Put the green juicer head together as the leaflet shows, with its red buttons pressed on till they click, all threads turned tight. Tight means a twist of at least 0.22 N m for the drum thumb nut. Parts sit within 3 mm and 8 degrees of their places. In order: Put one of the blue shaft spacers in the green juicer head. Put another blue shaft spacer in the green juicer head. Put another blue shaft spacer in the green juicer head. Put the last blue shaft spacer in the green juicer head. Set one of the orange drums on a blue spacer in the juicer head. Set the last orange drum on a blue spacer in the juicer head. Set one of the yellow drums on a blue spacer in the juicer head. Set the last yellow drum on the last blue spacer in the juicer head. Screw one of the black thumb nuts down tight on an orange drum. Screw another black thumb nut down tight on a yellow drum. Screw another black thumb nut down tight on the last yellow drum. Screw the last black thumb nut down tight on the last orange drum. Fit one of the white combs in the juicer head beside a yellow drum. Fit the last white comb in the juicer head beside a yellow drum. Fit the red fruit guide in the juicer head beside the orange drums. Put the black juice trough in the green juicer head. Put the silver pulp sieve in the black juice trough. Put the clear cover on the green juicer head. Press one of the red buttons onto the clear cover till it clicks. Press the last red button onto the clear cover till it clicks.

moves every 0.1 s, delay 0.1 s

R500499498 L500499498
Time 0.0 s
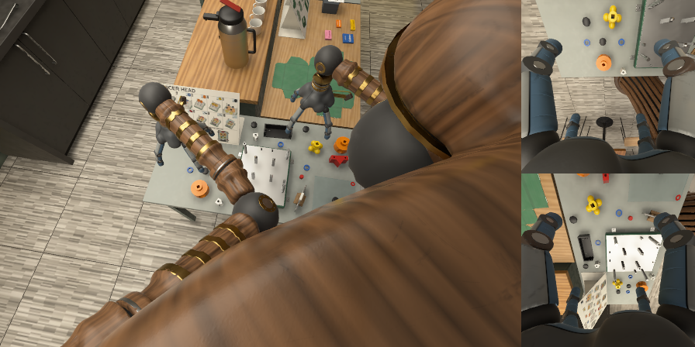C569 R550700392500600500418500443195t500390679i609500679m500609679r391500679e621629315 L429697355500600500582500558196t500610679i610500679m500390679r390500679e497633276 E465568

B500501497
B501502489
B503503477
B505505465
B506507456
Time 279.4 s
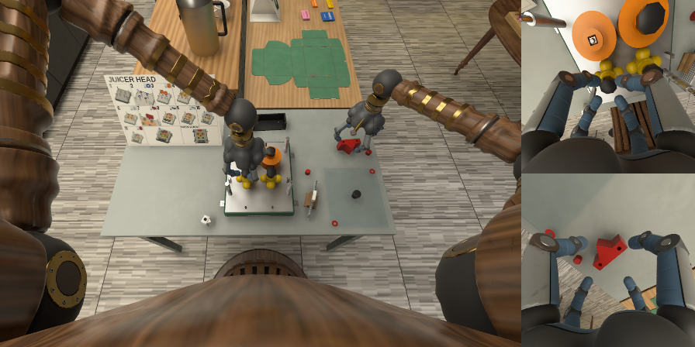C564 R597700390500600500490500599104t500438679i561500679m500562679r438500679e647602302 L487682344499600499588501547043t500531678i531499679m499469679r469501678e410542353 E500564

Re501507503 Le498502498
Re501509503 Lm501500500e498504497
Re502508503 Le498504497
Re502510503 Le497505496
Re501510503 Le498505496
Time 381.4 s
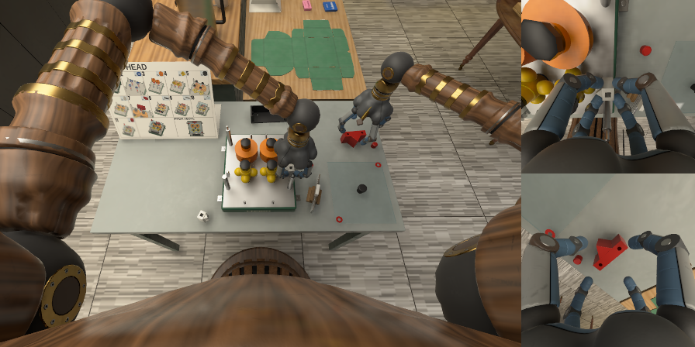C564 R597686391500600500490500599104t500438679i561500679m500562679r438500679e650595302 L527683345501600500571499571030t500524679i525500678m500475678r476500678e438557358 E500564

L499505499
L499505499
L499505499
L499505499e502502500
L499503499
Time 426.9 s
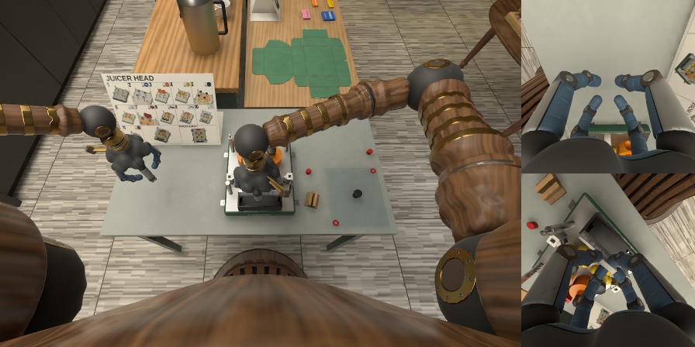C564 R499682325506600499400506499034t500473678i513500679m500526678r487500678e594593348 L396689345500600500430500571042t500531678i531500679m500469679r469500679e338552290 E500564

R499501499500500502500
R502502499500500503500
R504504499500500504500
R504504499500500504500
R504504499
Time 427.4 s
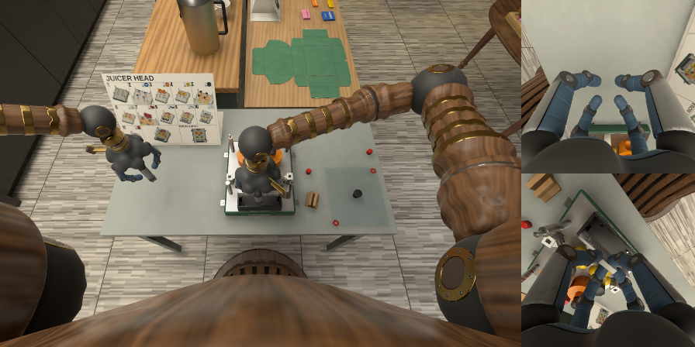C564 R499684325501600499400501499034t500473678i513500679m500526678r487500678e599594346 L396689345500600500430500571042t500531678i531500679m500469679r469500679e338552290 E500564

R503504499500500501500
R502505499500500501500
R501505499
R501505499
R501505499
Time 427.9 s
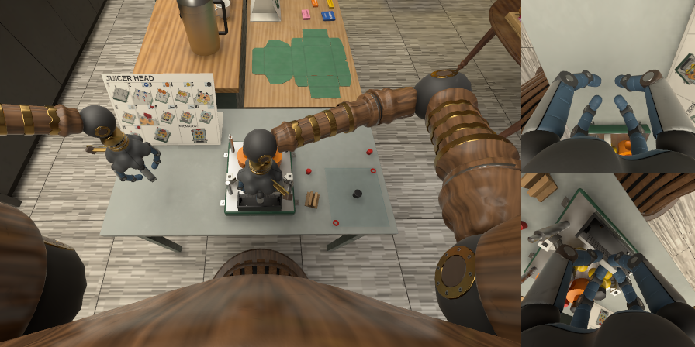C564 R500687325500600499400500499034t500473678i513500679m500526678r487500678e600596344 L396689345500600500430500571042t500531678i531500679m500469679r469500679e338552290 E500564

R501504499
R501504499
R501505499
R501505499
R501505499
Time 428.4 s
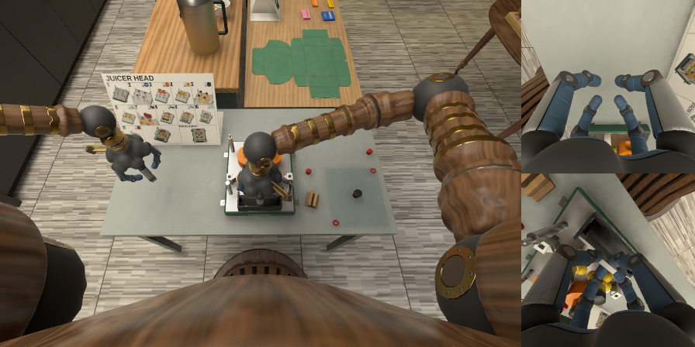C564 R500690325500600499400500499034t500473678i513500679m500526678r487500678e600598344 L396689345500600500430500571042t500531678i531500679m500469679r469500679e338552290 E500564

R501504499
R501504499
R501503499
R501503499
R501502499
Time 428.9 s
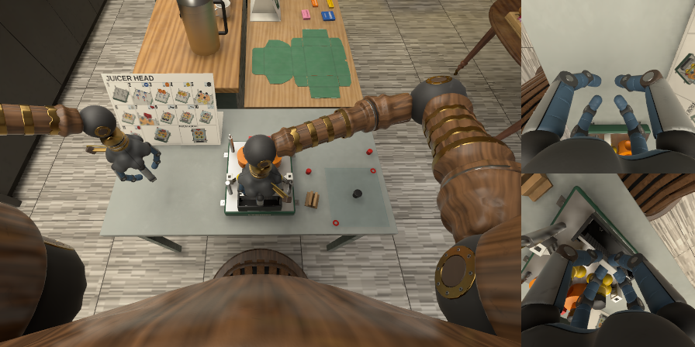C564 R500693325500600499400500499034t500473678i513500679m500526678r487500678e600599343 L396689345500600500430500571042t500531678i531500679m500469679r469500679e338552290 E500564

R501502499
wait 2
Rt500509496i485499491m501487494r513500493
R501501499t500502499i496500498m500497498r503500498
R501500499t500499500i501500500m500501500r499500500
R501498499t500498500i501500500m500501500r499500500
R501495499t500498500i502500500m500501500r498500500
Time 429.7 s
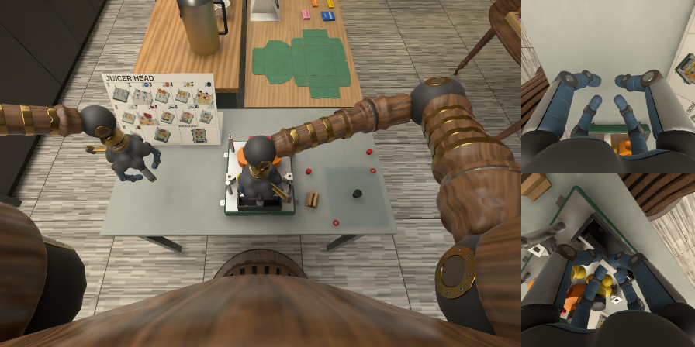C564 R500693325500600499400500499038t500471678i515500679m500528679r485500679e600600343 L396689345500600500430500571042t500531678i531500679m500469679r469500679e338552290 E500564

R501490499t500498500i502500500m500502500
R501485499t500493500i510500499m500507500r490500499e500490504
R501482499i515500499m500507500r484500500
R501488499t500496501i516500500m500505500r484500501
Rt500501501i511500501m500501500
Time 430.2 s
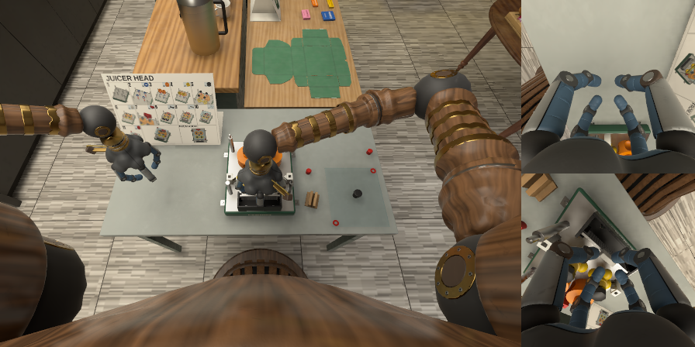C564 R500686325500600499400500499052t500464678i527500678m500535679r472500678e600596345 L396689345500600500430500571042t500531678i531500679m500469679r469500679e338551290 E500564

Rt500503501m500498501
Rt500503500m500497500
R502498499m500498500
R506492499
R513485500
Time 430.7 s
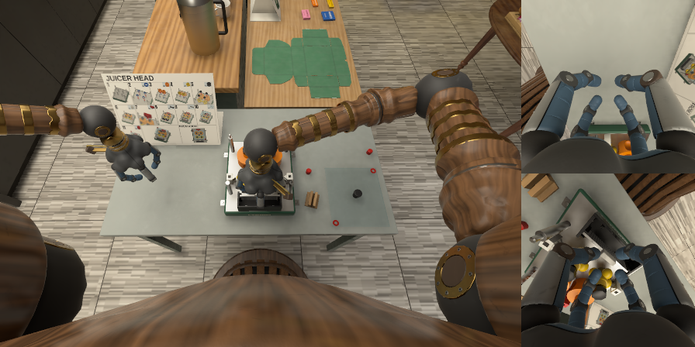C564 R502684325500600499400500499046t500467679i532500679m500533679r467500679e602595345 L396689345500600500430500571042t500531678i531500679m500469679r469500679e338551290 E500564

R524479500
R535477502
R546476503e545471484
R555477503
R560486503
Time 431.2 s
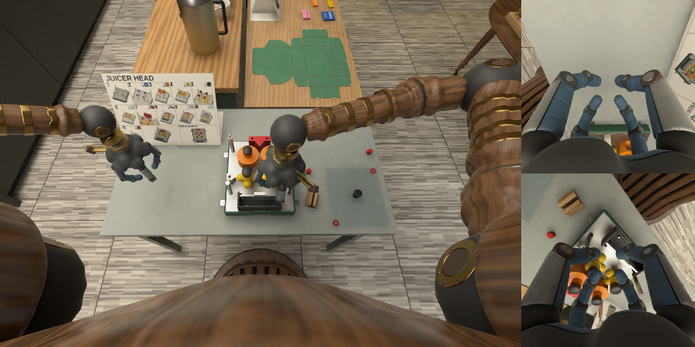C564 R525672327499600499400499499046t500467679i533500679m500533679r467500679e624582336 L396689345500600500430500571042t500531678i531500679m500469679r469500679e338552290 E500564

R561498504500501499500
R560511504e549484458
R558521504e542487458
R557525505
R557526504
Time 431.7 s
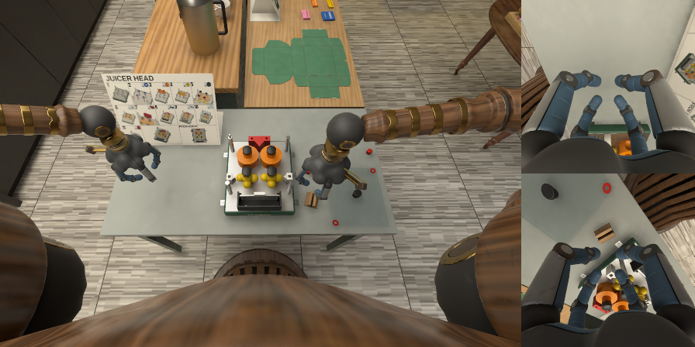C564 R554680330499600499400499499046t500467679i533500679m500533679r467500679e650574312 L396689345500600500430500571042t500531678i531500679m500469679r469500679e337552290 E500564

R557526503501500499500
R556526503
R555526504e519492466
R552525504501501500500e515491471
R544521503e511494477
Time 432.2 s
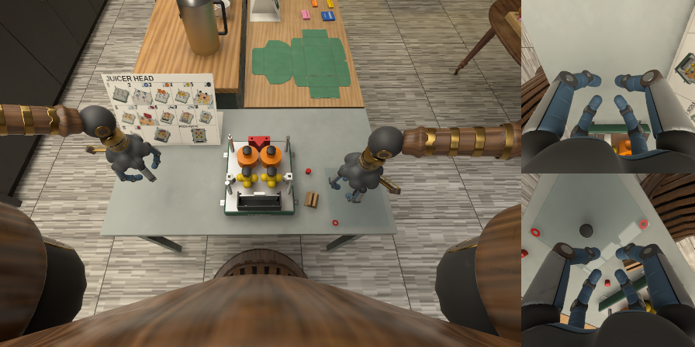C564 R587696332500600500400500500046t500467679i533500679m500533679r467500679e663569291 L396689346500600500430500571042t500531678i531500679m500469679r469500679e337552290 E500564

R535518502e507500483
R523514501
R512510500
R506505499
hold
